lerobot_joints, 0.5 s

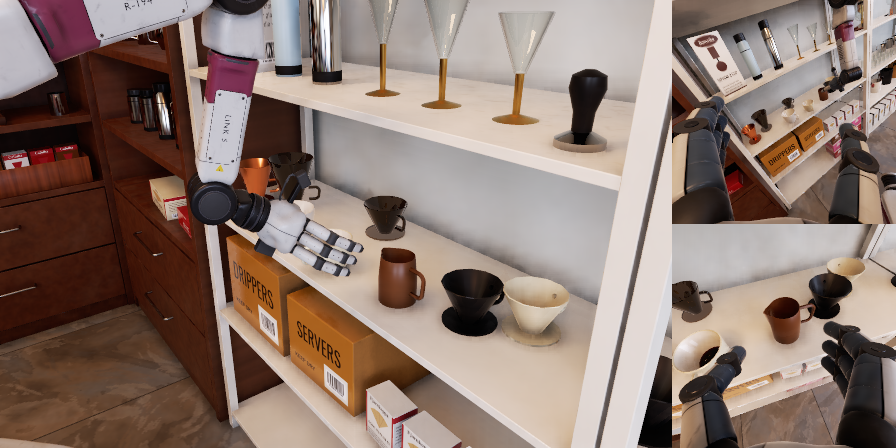R joints 116 40 -7 121 24 73 85, 409 -575 132, 43 -74 -52, -87 -50 0, 89, tips 0 -55 145, 23 52 147, 0 52 147, -23 53 146. L joints 143 19 -8 125 -94 76 80, 460 120 404, 30 -95 -8, -88 -24 -41, 126, tips 0 76 145, 23 -74 147, 0 -74 147, -23 -74 147. Torso joints 296. Camera -433 -729 535, 91 17 -39, 17 -99 -2
{"right_j1.pos": 115.8, "right_j2.pos": 39.6, "right_j3.pos": -6.9, "right_j4.pos": 120.9, "right_j5.pos": 23.5, "right_j6.pos": 72.9, "right_j7.pos": 85.4, "right_grip.pos": 71, "right_thumb_x.pos": 0.0, "right_thumb_y.pos": -54.6, "right_thumb_z.pos": 144.9, "right_index_x.pos": 23.0, "right_index_y.pos": 52.4, "right_index_z.pos": 146.9, "right_middle_x.pos": 0.0, "right_middle_y.pos": 52.4, "right_middle_z.pos": 146.8, "right_ring_x.pos": -23.0, "right_ring_y.pos": 52.7, "right_ring_z.pos": 146.4, "left_j1.pos": 142.9, "left_j2.pos": 19.0, "left_j3.pos": -7.9, "left_j4.pos": 125.5, "left_j5.pos": -94.1, "left_j6.pos": 76.2, "left_j7.pos": 80.2, "left_grip.pos": 100, "left_thumb_x.pos": 0.0, "left_thumb_y.pos": 75.8, "left_thumb_z.pos": 144.9, "left_index_x.pos": 23.0, "left_index_y.pos": -74.1, "left_index_z.pos": 146.5, "left_middle_x.pos": 0.0, "left_middle_y.pos": -74.1, "left_middle_z.pos": 146.5, "left_ring_x.pos": -23.0, "left_ring_y.pos": -74.1, "left_ring_z.pos": 146.5, "t1.pos": 295.6}

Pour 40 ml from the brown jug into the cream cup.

{"right_j1.pos": 119.7, "right_j2.pos": 39.5, "right_j3.pos": -8.7, "right_j4.pos": 124.6, "right_j5.pos": 23.1, "right_j6.pos": 72.2, "right_j7.pos": 84.6, "right_grip.pos": 71, "right_thumb_x.pos": 0.0, "right_thumb_y.pos": -54.9, "right_thumb_z.pos": 144.9, "right_index_x.pos": 23.0, "right_index_y.pos": 53.1, "right_index_z.pos": 146.7, "right_middle_x.pos": 0.0, "right_middle_y.pos": 52.7, "right_middle_z.pos": 146.8, "right_ring_x.pos": -23.0, "right_ring_y.pos": 53.1, "right_ring_z.pos": 146.4, "left_j1.pos": 142.9, "left_j2.pos": 19.0, "left_j3.pos": -7.9, "left_j4.pos": 125.6, "left_j5.pos": -94.0, "left_j6.pos": 76.2, "left_j7.pos": 80.1, "left_grip.pos": 100, "left_thumb_x.pos": 0.0, "left_thumb_y.pos": 75.8, "left_thumb_z.pos": 144.9, "left_index_x.pos": 23.0, "left_index_y.pos": -74.1, "left_index_z.pos": 146.5, "left_middle_x.pos": 0.0, "left_middle_y.pos": -74.1, "left_middle_z.pos": 146.5, "left_ring_x.pos": -23.0, "left_ring_y.pos": -74.1, "left_ring_z.pos": 146.5, "t1.pos": 295.7}
